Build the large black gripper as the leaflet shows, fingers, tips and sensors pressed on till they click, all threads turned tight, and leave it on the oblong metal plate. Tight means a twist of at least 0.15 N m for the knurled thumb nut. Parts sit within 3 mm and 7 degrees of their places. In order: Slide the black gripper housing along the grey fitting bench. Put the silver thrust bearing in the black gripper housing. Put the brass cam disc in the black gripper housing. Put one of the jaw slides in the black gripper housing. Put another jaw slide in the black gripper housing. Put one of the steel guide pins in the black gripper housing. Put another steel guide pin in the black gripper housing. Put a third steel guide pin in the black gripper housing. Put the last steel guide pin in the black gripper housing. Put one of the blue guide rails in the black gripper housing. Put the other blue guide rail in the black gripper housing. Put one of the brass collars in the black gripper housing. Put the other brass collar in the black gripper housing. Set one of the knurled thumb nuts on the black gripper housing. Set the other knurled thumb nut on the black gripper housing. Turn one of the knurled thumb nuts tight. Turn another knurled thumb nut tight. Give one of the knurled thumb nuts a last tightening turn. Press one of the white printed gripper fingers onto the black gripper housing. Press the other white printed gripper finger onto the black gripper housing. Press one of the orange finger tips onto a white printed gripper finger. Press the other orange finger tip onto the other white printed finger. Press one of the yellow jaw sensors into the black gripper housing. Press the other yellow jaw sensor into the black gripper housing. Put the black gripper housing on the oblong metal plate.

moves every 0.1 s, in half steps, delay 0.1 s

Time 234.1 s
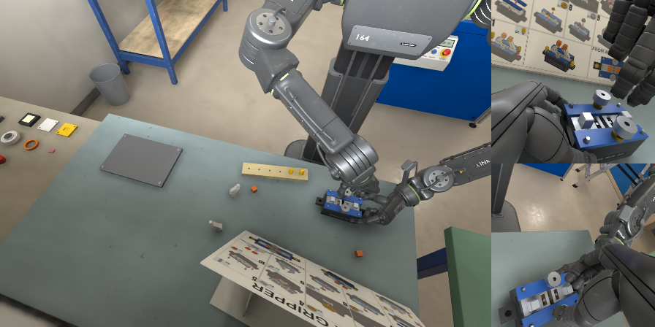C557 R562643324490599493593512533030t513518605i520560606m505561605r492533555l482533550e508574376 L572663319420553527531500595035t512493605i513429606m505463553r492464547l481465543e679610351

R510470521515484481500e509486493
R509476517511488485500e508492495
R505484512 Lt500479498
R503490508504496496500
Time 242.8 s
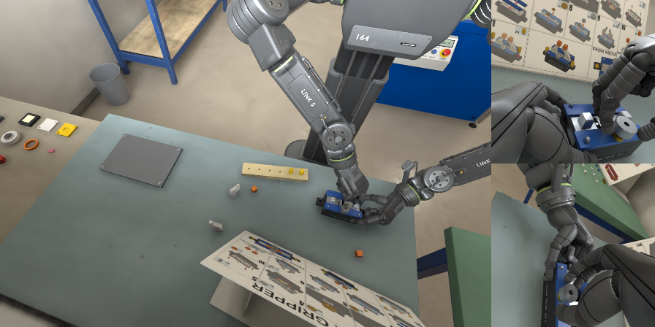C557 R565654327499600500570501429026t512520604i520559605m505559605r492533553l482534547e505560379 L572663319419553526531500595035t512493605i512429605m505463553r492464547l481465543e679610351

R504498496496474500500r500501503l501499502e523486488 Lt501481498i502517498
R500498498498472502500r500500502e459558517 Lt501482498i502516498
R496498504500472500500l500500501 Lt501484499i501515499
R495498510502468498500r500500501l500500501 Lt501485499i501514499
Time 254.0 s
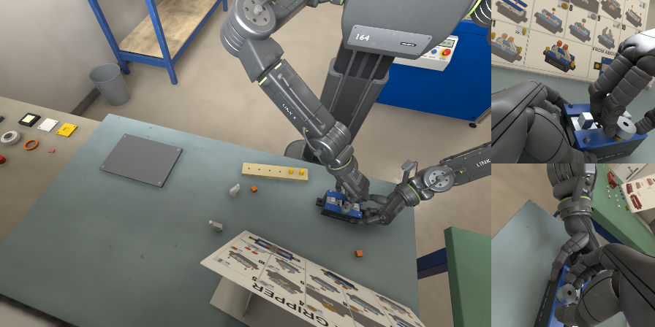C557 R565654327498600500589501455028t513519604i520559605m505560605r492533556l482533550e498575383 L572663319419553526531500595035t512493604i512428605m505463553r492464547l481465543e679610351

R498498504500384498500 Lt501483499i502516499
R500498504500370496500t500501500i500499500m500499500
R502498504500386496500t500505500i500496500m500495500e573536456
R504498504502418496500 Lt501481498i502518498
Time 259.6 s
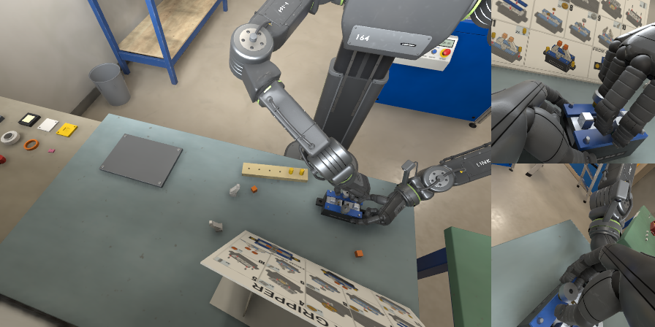C557 R564654327499600499599501514026t513520605i520559605m505559605r492534555l482533550e504588380 L572663318419553526531500595036t512493604i513428605m505463553r492464547l481465543e679610351

R502496504502438498500t500505500i500497500m500496500
Ri500497500m500496500
Rt500502500i500497500
Rt500503499i500500501m500499499
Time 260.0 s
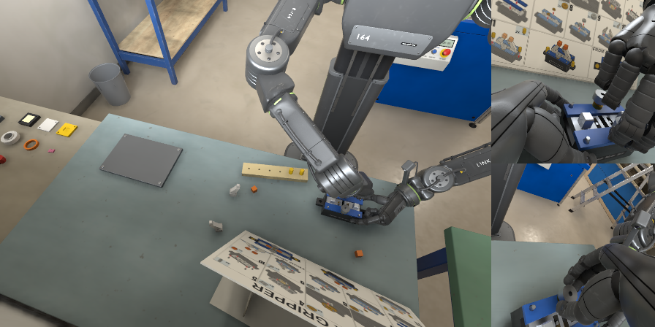C557 R565654327501600500592499540018t513524605i520555605m505554605r492534555l482533550e510589377 L572663319419553526531500595036t512493604i513428605m505463553r492464547l481465543e679610351

Rt501514496i499496499m500495498r500500498l500500498
Rt502523491i499492497m499490495
R500500502498502500500t502521492m499490496r500500497
R500500502498536500500t501518494i499493498l501500498e473492514
R500500502498582500500t501518493r500500498
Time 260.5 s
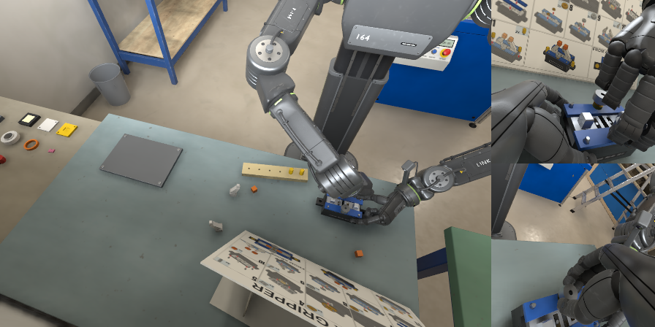C557 R565654327500600500594500535014t513527604i520554604m505554604r492534553l482533548e509589378 L572663319419553526531500595036t512494604i513428605m505463553r492464547l481465543e679610351

R500498502500618500500t501517494m500492497r500500498l501500498 Lt501485499
R498498502498632500500r500500498l500500498e435446539
R500498502498624498500t501518494i499492498m500491497r500500498l500500498
R500498502498608496500t500519493i498491497m500490496r500500498l500500498
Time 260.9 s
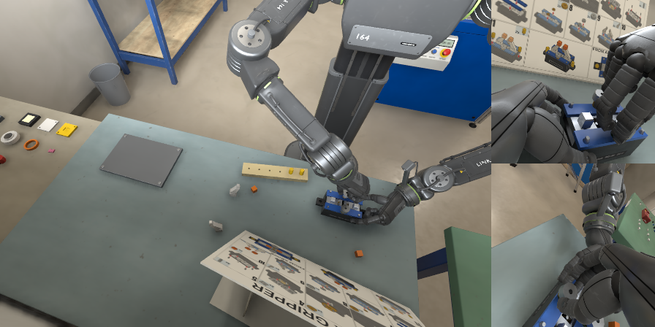C557 R564654327497600500594503466014t514527604i520554605m505553604r492534550l482533546e498581384 L572663319420553526531500595035t512493604i513428605m505463553r492464547l481465543e679610351

R502498504500594494500t500518493r500500498e492458503
R502500506500594496500t499517494i498492498m500492497r500501498l500501498 Li501515499
R502500504500608498500t500516494i499493498
R500498502496626500500t501515495
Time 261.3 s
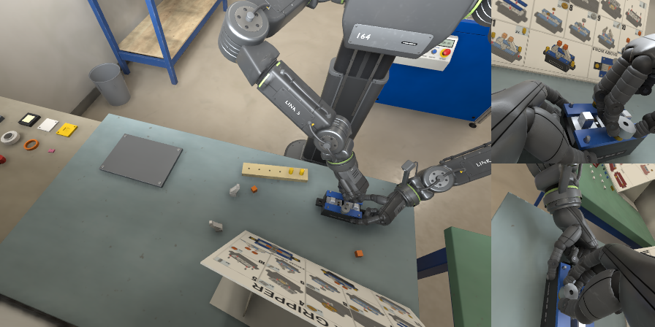C557 R565654328499600502561503421014t511528604i520554605m505555605r492534548l482534543e496578385 L572663319419553526531500595035t513493604i513428605m505463553r492464547l481465543e679610351

R500496498494638500500r500501499l500501499e525580492 Lt500485499i501516499
R500498498494644500500t503514495i499494498e554558468
R500498498496646500500e581508439
R504498500498644500500m500492497r499501499e617422410 Lt501484498i502517499
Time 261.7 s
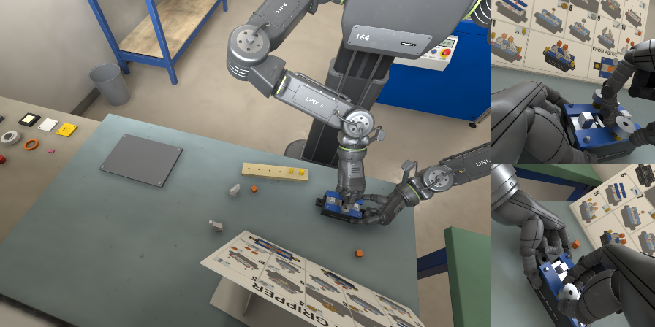C557 R565654327501600502485502401014t513527604i520553604m505553605r492535547l482535543e502588381 L572663319419553526531500595035t512493604i512428605m505463553r492464547l481465543e679610351

R500498502498644502500e653372402 Lt501483498
R496496500498644506500e676364418
R494496500501646508500t503518494i499493498m500490496e678394444
R496494500500628506500t502511497i499496499m500494498e648434468
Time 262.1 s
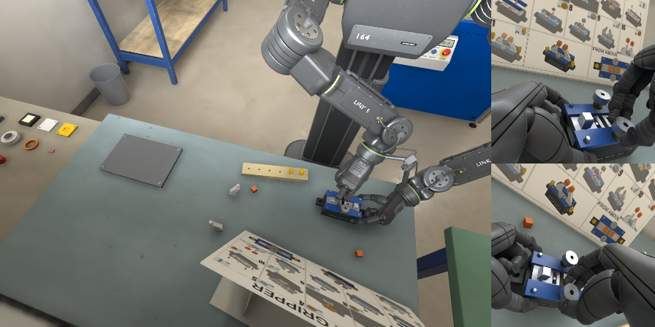C557 R565654327502600501417502445014t512527604i520553604m505553604r491536547l482535542e528568368 L572663319419553526531500595035t513493604i513428606m505463553r492464547l481465543e679610351

R496496500498582504500t499502499i500499500m500499500
R496498502500520502500t499500499i500501500m500502500e526496496
R496498502500452502500t500500499i500502500m500502500e468504505
R496498502500402502500t501500500i500503500m500503500e433494513
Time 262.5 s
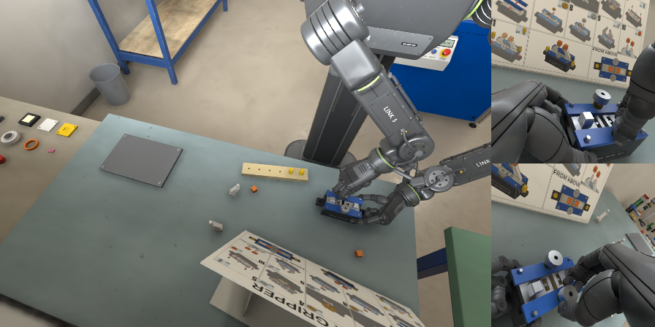C557 R565654327500600500406500466018t511524604i520554604m505555605r491536547l482535542e536564366 L572663319419553526531500595035t513493604i513428606m505463553r492464547l481465543e679610351

R498498504500376500500t500499500i500504500m500504500e413490521
R500500506502366500500i500502500e392506531
R500500506502362500500e375530542
R498498504500362500500e378528550
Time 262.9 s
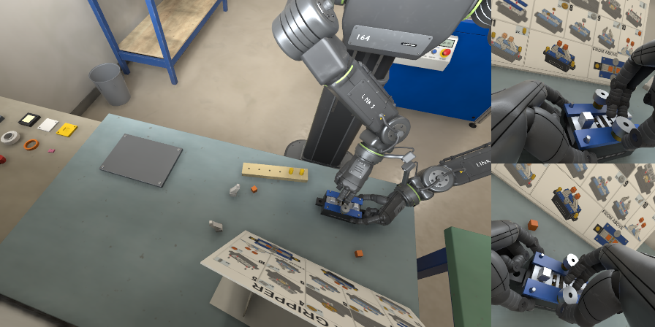C557 R565654327500600502454501411023t512522604i520557604m505559605r491536547l482535542e520565371 L572663319419553526531500595035t513493604i513428606m505463553r492464547l481465543e679610351

R498498504498362498500t499501499e388520555
R498498504498362498500e412508551
R498500504500360498500m500503501e437496541
R498500504500374498500t500498500m500502501r500499501l500500501e474478520
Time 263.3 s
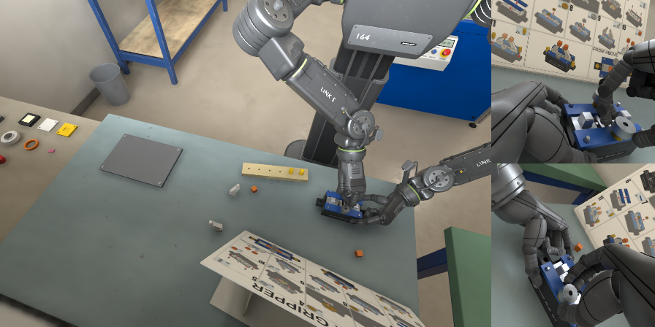C557 R565655327498600502532502405022t511523603i520557604m505558605r491536547l482535542e504566378 L572663318419553526531500595035t513493604i513428606m505463553r492464547l481465543e679610351

R498494500498406496500t501497501i500501501l501498502e500466504
R500492498496438496500r500499505l500498504
R502496502498458496500i500501500r500499504e543452481
R504498502498468498500i500501500e558446475
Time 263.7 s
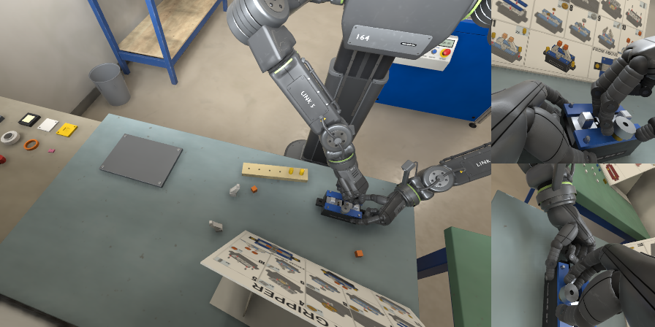C557 R565654327499600501571501429026t512520604i520558605m505559605r491534551l482533546e506560378 L572663318419553526531500595035t513493604i513428606m505463553r492464547l481465543e679610351

R510500495496474500500r500500502l501500501e500514498
R500498498498472500500l501500501e444584526
R492498505500470500500t501500500r500500502l501500501e425606540
R489496509502466498500m501500500l500500501e443592537
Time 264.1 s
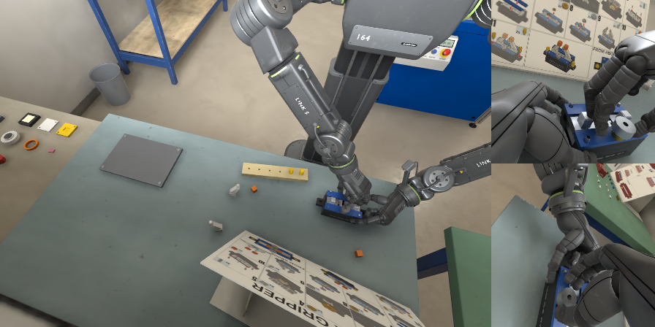C557 R565654326499600499581500442027t512519604i520559605m505559605r491534553l482533547e502567380 L572663318419553526531500595035t513493604i513428606m505463553r492464547l481465543e679610351

R494498506500452500500r500500502l500500501e468592527
R498498504500422500500l500500501
R498498504500394500500r500500502l500500501
R500498504502374498500l500500501
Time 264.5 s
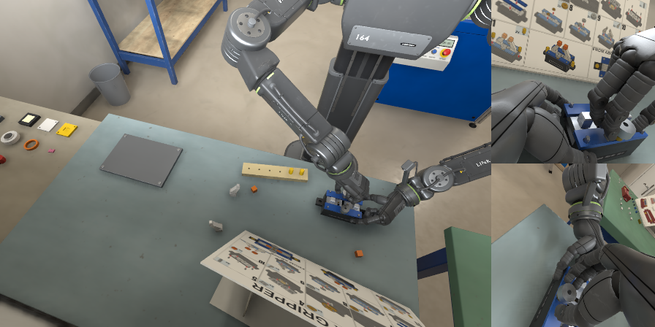C557 R564654326498600500597502477027t513520604i520559605m506559605r491534555l482533549e499582383 L572663319419553526531500595035t513493604i513428606m505463553r492464547l481465543e679610351

R502498504500378496500t500504500i500496500m500496500l501500501e575538454
R504498504500406496500m500495500
R502496504500440498500t500504500i500495500m500495500
R500498504500468500500i500499500m500499500
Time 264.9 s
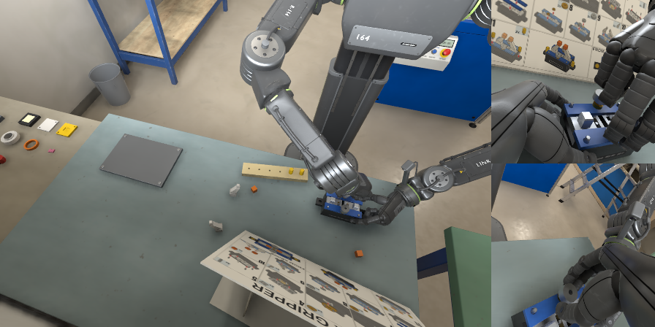C557 R565654327501600500594500535019t513523604i520555605m506555605r491534556l482533549e509588377 L572663319419553526531500595035t513493604i513428606m505463553r492464547l481465543e679610351

Rt501508498i499496499m499496498r500500499
Rt502522492i498489496m499490495r500500498l500500498
Rt502525490i498488496m499488495
Rt502523491r500500498
R500498502500504500500t502521492m500490496r500500498l501500498
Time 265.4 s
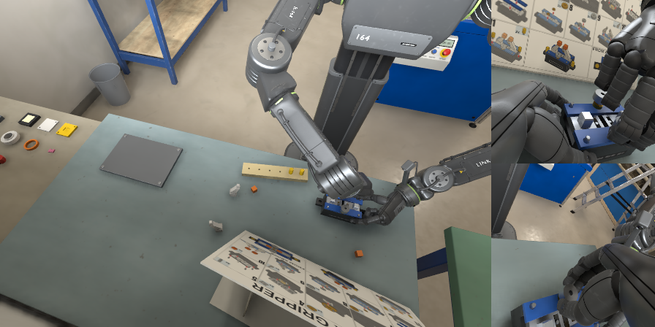C557 R565654327500600500591500541014t513526604i519553605m505553604r491534554l482533548e510588376 L572663319419553526531500595035t513493604i513428606m505463553r492464547l481465543e679610351

R500498502500538500500t501519493i499490497m500491497r500500498
R500498502498584502500t501517494i499491497m500492497r500500498l501500498e441482535
R500498502498618502500t501515495i499493498m500493498r500500498l500500498 Lt502483498i500517498
R500498502498632500500i499492498r500500498e439438535
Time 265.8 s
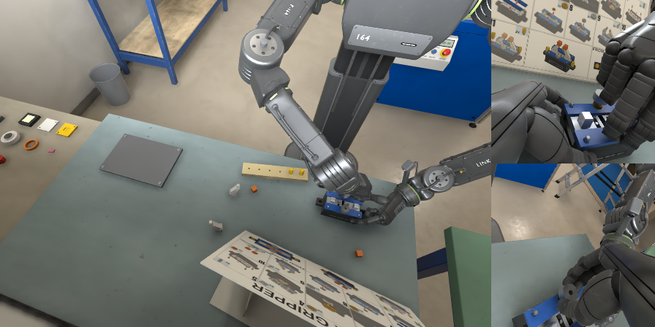C557 R565654327498600500600502504014t513526604i520553605m505553605r492534551l483533545e503585381 L572663319419553526531500595035t513493604i513428606m505463553r492464547l481465543e679610351

R500498502498616496500m500493497r500500498l500500498e467414515
R500498502498590494500r500500498l500501499 Lt502485499i501516499
R500498502498568496500t501513496i498494498m500494498r500501498l500501499 Lt502486499i502515499
R500498502500556498500t500512496m500495498e542408475 Lt502487499i502514499
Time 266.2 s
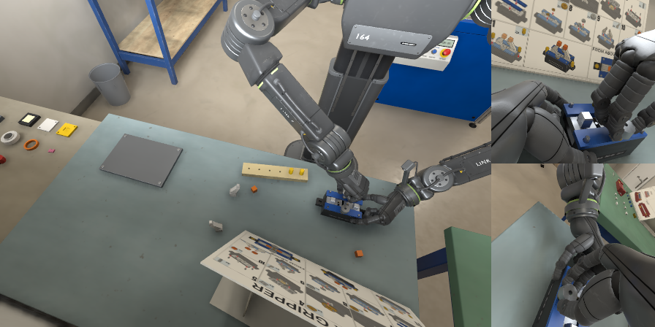C557 R565654327499600499585501447014t513525604i520552605m505552604r492534549l482534544e500570381 L572663319419553526531500595035t513493604i512427605m505463553r492464547l481465543e679610351

R500498506502550498500i499495498m500496498l500501499
R503500508502558498500r500501499 Li501514499
R502500506500586500500t501513496i499494498m499495498 Lt501487499
R498498500498616500500t503517495i498493498m499491497
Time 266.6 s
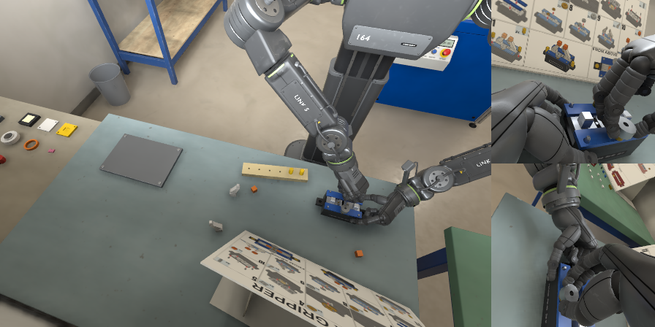C557 R565655328499600502562502422014t509526603i520552604m505554605r492535548l482535543e499569382 L572663319419553526531500595036t513493604i513428605m505463553r492464547l481465543e679610351

R496496496494638500500t506520492i498491497m499488495r500501499e506602502 Lt501487499i500512499
R496496496494646500500t507521492i498490497m500487495e546566472
R500498498496646502500t505520493m500489496e578512446 Lt502488500i501512500
R500498500498644502500t503519493m500491497e607470429 Li501512500
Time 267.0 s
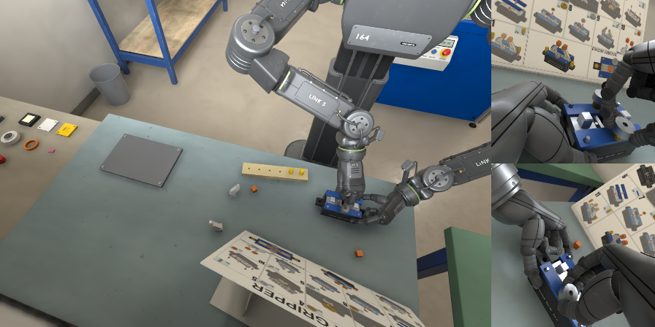C557 R565654327501600501486502401014t513526604i520552605m505552604r492536547l482535543e503581379 L571663319419553526531500595036t513493604i512428605m505463553r492464547l481465543e679610351

R502498502498644502500t502518493i499492497m500493497e640428421
R500498502498644504500t502515495i499494498m500494498e665408429 Lt501484499i501516499
R498496502500644506500t502512496i499495498m500495498e670410446 Lt502476496i502524497
R498494500500630506500t502508498i499496499m500497499e646436468 Lt502471494i503529495
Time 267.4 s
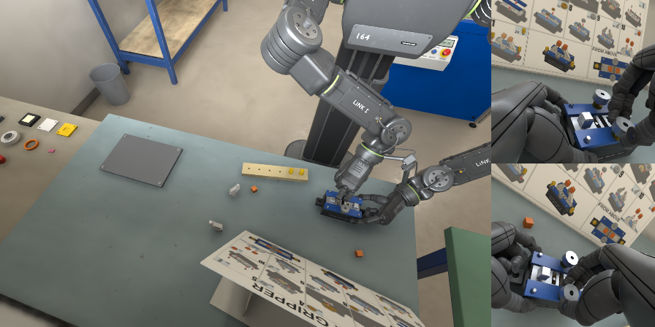C557 R565655327501600501418502443014t512526604i520552605m505553605r492536547l482535543e527568368 L572663319419553526531500595035t513493605i512428606m505463553r492464547l481465543e679610351

R498494500500586504500t500502500i500499500m500499500 Li503528495
R498494502500526502500t499500500i500501500m500501500 Lt501475496i502526496
R498496504500458502500t501500500i500502500m500501500e472502504 Lt501478497i501523497
R498496504500406500500t501500500i500502500m500502500 Lt501483498i501518498
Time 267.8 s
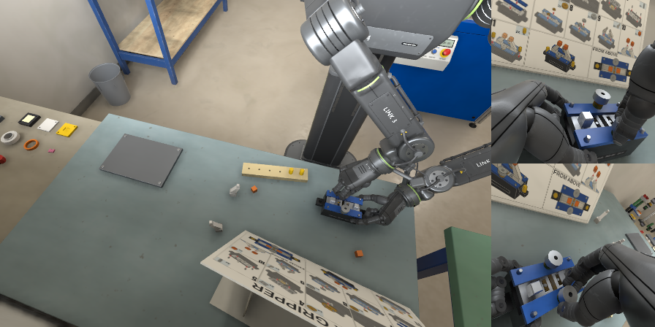C557 R565654327500600500406500467018t511523604i520553605m505554605r492536547l482535543e537564366 L572663318419553526531500595035t513492605i513428606m505463553r492464547l481465543e679610351

R498498504500378500500t501499499i500503500m500503500e417492519 Lt501488499i501513499
R500498506500366500500t499498499i500503500m500504500e392502531 Lt501491500i501509500
R500498506500364500500t499498499e373530542 Lt500493500i500508500m500500501
R500498506500362500500e374530550 Lt501489499i501511499r500500501l501500501
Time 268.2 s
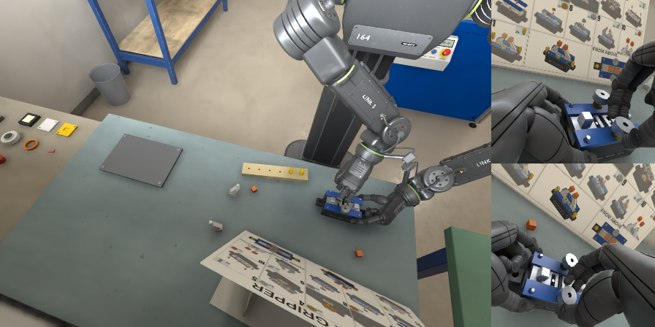C557 R565654327500600501452501412024t512521604i520557605m505558605r492536547l482535543e520564370 L572663319419553526531500595036t513493605i513427606m505463553r492464547l481465543e679610351

R498498504500362498500i500502500m500501500r500500501l500498502e386522555 Lt501483498i501518498
R498498504500362498500r500498505l500499504e406512554 Lt502473496i503527496
R498500504500362498500t500500501m500503501e433500543
R498500504498372498500l500500503e470480522 Lt502478497i502523497r500500499l500500499
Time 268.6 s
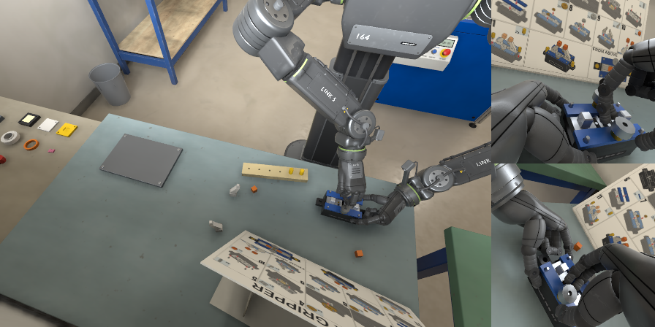C557 R565654327498600502530502405026t512520604i520558605m505558605r492534551l482533546e504567379 L572663319419553526531500595035t513492605i513428605m505463554r492464548l482465544e679610351

R498496500496404496500r500499503l501499503e496468506 Lt501481498i501520498m500500499
R500494498496438496500 Lt501482498i501518498
R502496500498460496500i500501501 Lt501484498i501517499
R502498504500468498500r500500502l500500501e558442475 Li501516499
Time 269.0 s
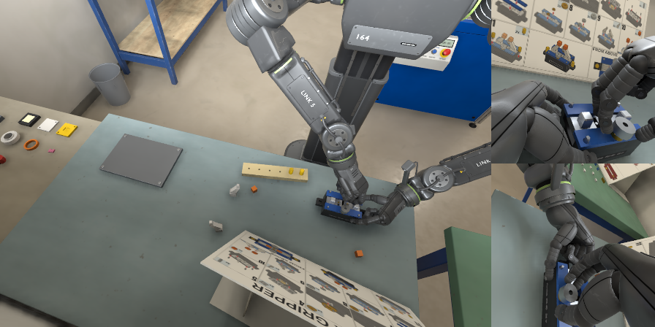C557 R565654327499600500569500428026t512520605i520559605m505559605r492534554l482532549e505561379 L572663319419553526531500595035t513493605i513428605m505463553r492464547l482465543e679610351

R512500497496472500500e527486486 Lt501485498
R508498497498474500500l500500501e452578522 Lt501483499i501517499
R496498502500474500500e419618543
R485496509504470500500t501502500 Lt501484499
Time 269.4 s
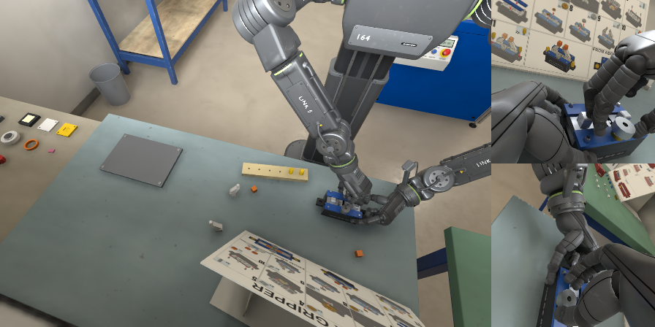C557 R566654326499600499580500440029t512518605i520560606m505559605r492534555l482532550e502567380 L572663318419553526531500595035t513493605i512428606m505463553r492464547l482465543e679610351

R487496507502468500500 Lt501481498i502519498
R494498504500452500500 Lt501476496i502524496
R500500502500424500500 Lt502474496i503525496
R500500504500398498500 Lt502475496i502524496
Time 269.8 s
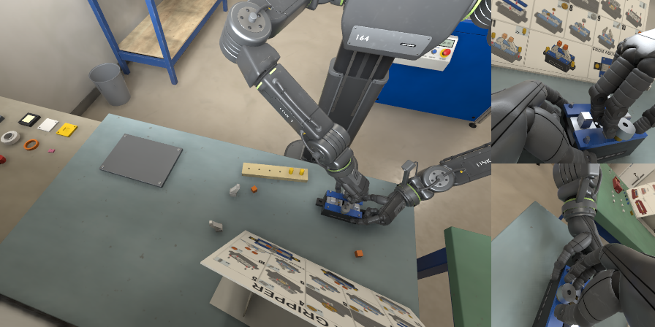C557 R564654326498600500593502463027t513520605i520560606m505559605r492534555l482532550e498579383 L572663319419553526531500595035t512493605i513428605m505463553r492464547l482465543e679610351

R500498504500378496500e556566470 Lt502478497i502522497
R502496504500380496500t500505500i500494500m500495500 Lt501480497i501520498
R504496504500406496500t500506500 Lt501482498i501518498
R502498504500440498500i500494500m500495500 Lt501483498i501517498
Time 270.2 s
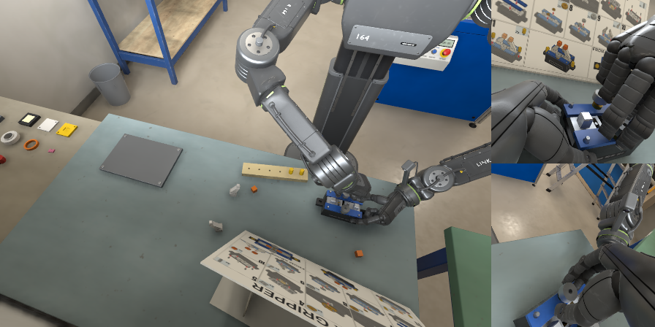C557 R565654327500600500596500527020t513523605i520556606m505556606r492534555l482532550e507588378 L572663318419553526531500595035t512493605i512428605m505463553r492464547l482465543e679610351

R500498504500470500500t500508498i500495499m500496499 Li501516499
Rt501515495i499492497m500494497r500500498l500500498 Lt501485499i502515499
R498498504500496502500t501513496l501500498
R500498502t500511497i499495498m500496498r500500497
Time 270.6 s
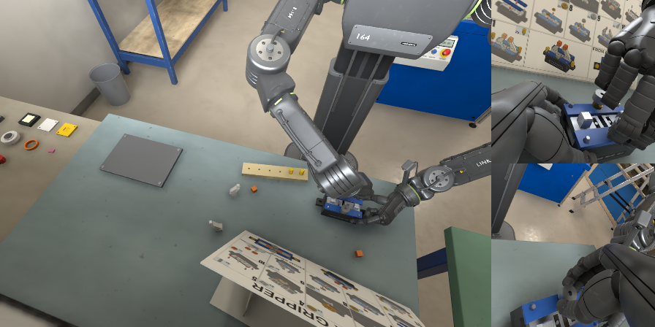C557 R565654327501600500592499540015t513526604i520553605m505553605r492534554l482532548e510589377 L572663318419553526531500595035t512493605i513428605m505463553r492464547l482465543e679610351

Ri499494498l501500498 Lt501482498i501517498
Rt500512496m500495498r500500498 Lt501481498i501519498
R500498504498502500500m500496498r500500498l500500498
R500498502498538500500t500511497m500496499r500500498l500500498 Lt501482498i501517499
R498498502500582500500e441482535 Lt501483498
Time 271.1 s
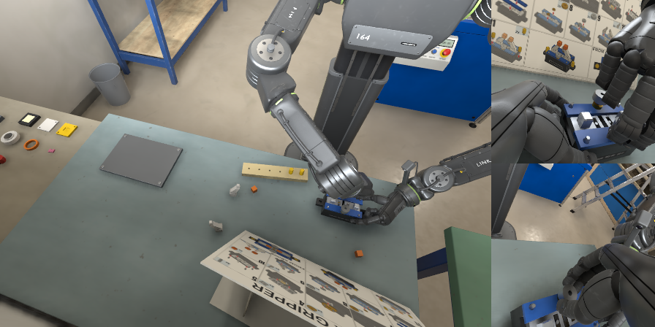C557 R565654327500600499592500539015t513525604i520553605m505553604r492533551l483532546e509589377 L572663318419553526531500595035t513493605i512428605m505463553r492464547l482465543e679610351

R498498502500618500500t501513496r500500498l500501498
R498498502498632500500 Lt501482498i502519498
R500498502498620498500t501510497r499501498e465416515 Lt501481498i502521498
R502496502498596496500 Lt501480497i502522497
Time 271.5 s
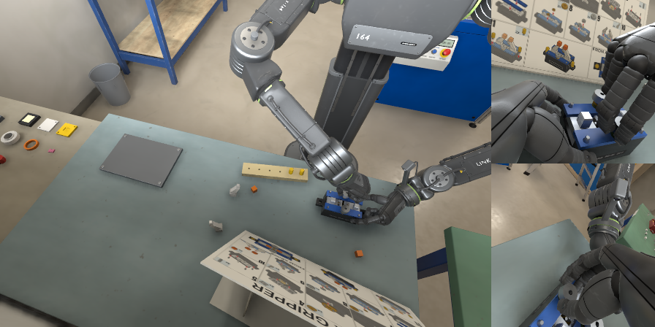C557 R564654327497600500597503475014t513526604i520554605m505554605r492533549l482533544e498580383 L572663319419553526531500595035t512492604i512427606m505463553r492464547l482465543e679610351

R500496502498576496500 Li502521498
R500498504500566496500e511446491 Lt501481498i502520498
R503500508502572498500 Lt501482498i502519498
R502500506500598498500t501511497r500501499l500501499 Lt501483498i502518498
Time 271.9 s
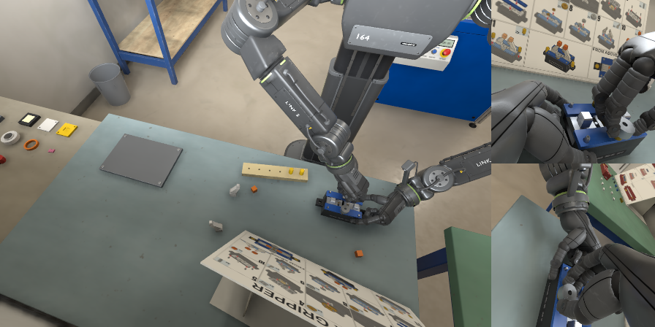C557 R565654327499600500575501434015t513526604i520553605m505553605r491534548l482534544e499569382 L572663318419553526531500595035t513492604i513428606m505463553r492464547l482465543e679610351

R500498502498622500500 Lt501484498i501517498
R498496498494640500500t504511497m500494498e514586497 Lt501485499i501515499
R498496496494646500500e548558470 Lt501486499i501514499
R500496498496646500500e582514443 Lt501487499i501513499
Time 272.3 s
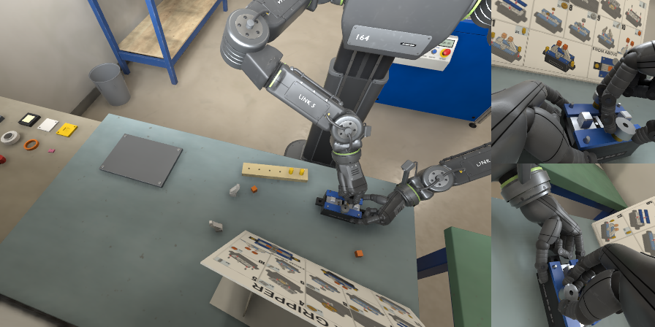C557 R565654327499600502516502401015t512526604i520553605m505554605r492535547l482534543e500583382 L572663319420553526531500595035t513493604i513428605m505463553r492464547l482465543e679610351

R502498500498644502500e614458423
R500498502498644504500e646408414 Lt501486499
R498496500498644506500t502511497i499496499m500496498r500501499l500501500e669388426
R496494500498646506500t503510497e672406446
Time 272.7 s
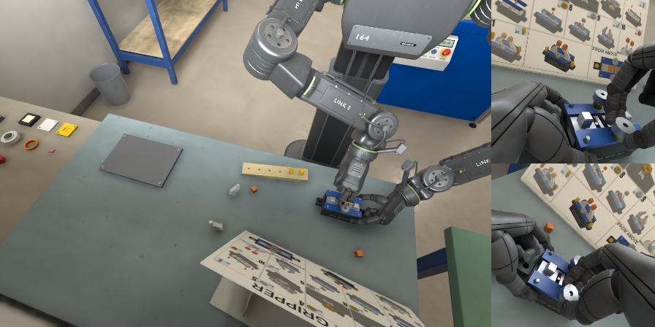C557 R565655327502600502438502422014t512526604i520552605m505553605r492535547l482535543e521572370 L571663319419553526531500595035t513493604i513428605m505463553r492464547l482465543e679610351

R498494500498628506500t502506498i499497499m500498499r500501500e642436471
Rt500502500i500499500m500500501r500499500l500499500
R498496502500518502500t499500500i500501500m500501501e528492496
R496498504502452500500t500499500i500502500m500502500r500499500e466504505
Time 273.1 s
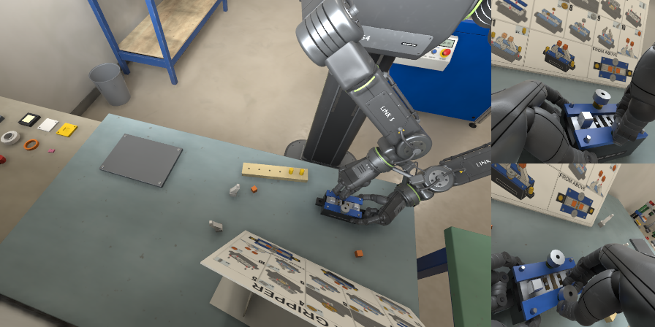C557 R565654326500600500403500474017t511524605i520553605m505554605r492535547l482535543e538564366 L572663319419553527531500595035t513493604i513428605m505463553r492464547l482465543e679610351

R498498504502404500500t501499500i500503500m500503500
R498500504500378500500t501499500i500503500m500503500e415488521
R500500506500366500500t500498499i500504500m500504500e392506531
R500498506500362500500t499498499e369530544
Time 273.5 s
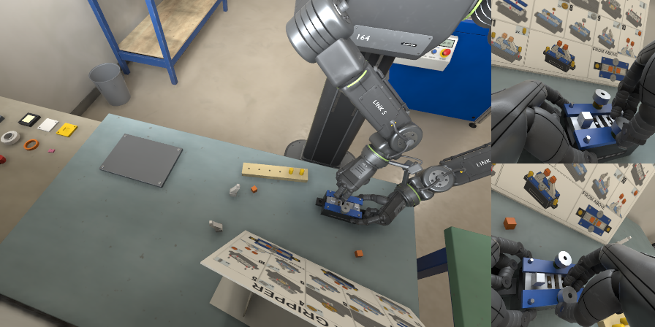C557 R565654326500600501430500429022t513521605i520556605m505557605r492535547l481534543e525563369 L572663319419553526531500595035t513493604i513428605m505463553r492464547l482465543e679610351

R500498506500362500500e372530552
R498498504498362500500t500499500i500501500r500500503l500500502e388524555
R498498504498362498500r500499503l501499502e412510551
R498500504500362498500e437496541 Lt501488499
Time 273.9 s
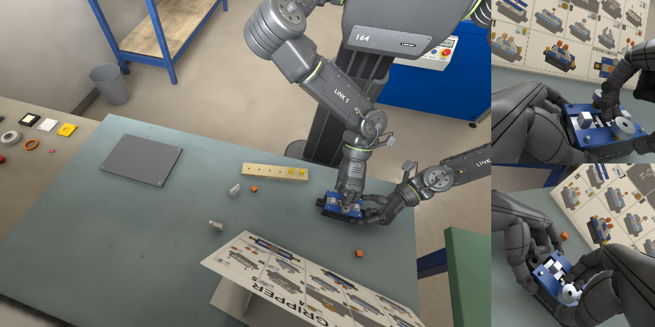C557 R565654327499600501502501400025t512519604i520558605m505556604r492534549l481534544e506567377 L572663318419553526531500595035t513493604i513427605m505463553r492464547l482465543e679610351

R498500502500376498500r500499502l500500501e474478520
R498496500498408496500i500501500l500500501e500466504
R500494498496442496500r500500502l500500503 Li501512499
R502494500498464496500r500500502e531460486
